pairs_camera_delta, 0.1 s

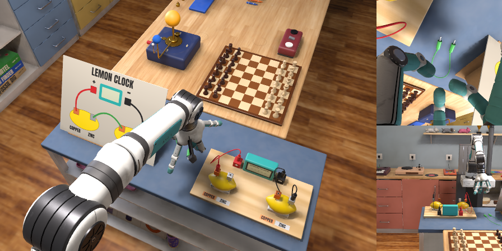R -2 47 1028, 1 38 93, -71 -65 28, 28, tips 0 -22 133, 113 -36 129, 13 17 133, -13 18 132, -112 -36 130. Base. Camera 1008, 0 -61 -79

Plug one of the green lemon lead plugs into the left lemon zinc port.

position x=-3 y=+6 z=+17 rotation rx=-6.6 ry=-9.9 rz=-12.0 grip=+1 thumb thumb_x=+0 thumb_y=+0 thumb_z=-1 index index_x=+0 index_y=+0 index_z=+0 middle middle_x=+0 middle_y=+0 middle_z=-1 ring ring_x=+1 ring_y=+0 ring_z=-1 little little_x=-2 little_y=-1 little_z=-3 | base forward=+0 left=+0 turn_left=+0.0
